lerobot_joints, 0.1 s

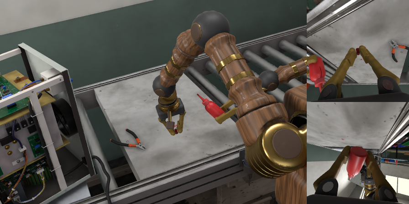R joints 88 18 71 89 77 18 -162, 531 100 91, 30 74 -60, -90 44 9, 38. L joints 130 -1 -14 95 42 -34 -51, 525 278 98, 16 -17 -97, 15 98 -14, 9. Torso joints 329. Camera -462 639 876, 81 -24 -53, -35 -93 -11
{"right_j1.pos": 87.7, "right_j2.pos": 17.8, "right_j3.pos": 71.4, "right_j4.pos": 88.6, "right_j5.pos": 77.3, "right_j6.pos": 17.9, "right_j7.pos": -161.8, "right_grip.pos": 38, "left_j1.pos": 129.8, "left_j2.pos": -0.7, "left_j3.pos": -13.7, "left_j4.pos": 95.3, "left_j5.pos": 42.1, "left_j6.pos": -33.6, "left_j7.pos": -51.0, "left_grip.pos": 9, "t1.pos": 328.7}

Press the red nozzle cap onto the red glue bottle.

{"right_j1.pos": 87.8, "right_j2.pos": 17.8, "right_j3.pos": 71.5, "right_j4.pos": 88.6, "right_j5.pos": 77.1, "right_j6.pos": 17.8, "right_j7.pos": -161.6, "right_grip.pos": 24, "left_j1.pos": 128.9, "left_j2.pos": 0.3, "left_j3.pos": -14.2, "left_j4.pos": 81.4, "left_j5.pos": 40.0, "left_j6.pos": -55.7, "left_j7.pos": -43.0, "left_grip.pos": 0, "t1.pos": 328.7}
